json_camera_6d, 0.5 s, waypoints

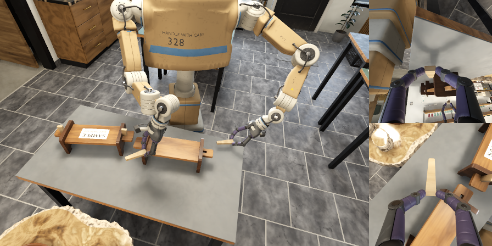R -157 111 836, -42 73 55, -40 -69 61, 20, tips 0 -18 146, 0 18 146. L 248 90 1051, -71 53 47, 11 73 -67, 19, tips 0 18 146, 0 -18 146. Base. Camera 872, 5 -68 -73
{"right": {"position": [-0.157, 0.111, 0.836], "rotation": [-0.814, -0.035, -0.579, -0.401, -0.687, 0.606], "gripper": 0.020, "thumb": [0.000, -0.018, 0.146], "index": [0.000, 0.018, 0.146]}, "left": {"position": [0.248, 0.090, 1.051], "rotation": [0.700, 0.427, 0.573, 0.106, 0.731, -0.674], "gripper": 0.019, "thumb": [0.000, 0.018, 0.146], "index": [0.000, -0.018, 0.146]}, "base": [0.000, 0.000, 0.000]}

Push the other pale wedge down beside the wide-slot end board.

{"right": {"position": [-0.156, 0.108, 0.837], "rotation": [-0.814, -0.037, -0.580, -0.402, -0.685, 0.608], "gripper": 0.004, "thumb": [0.000, -0.013, 0.144], "index": [0.000, 0.011, 0.144]}, "left": {"position": [0.249, 0.087, 1.052], "rotation": [0.700, 0.427, 0.573, 0.106, 0.730, -0.675], "gripper": 0.004, "thumb": [0.000, 0.012, 0.144], "index": [0.000, -0.009, 0.143]}, "base": [-0.085, 0.039, -0.173]}
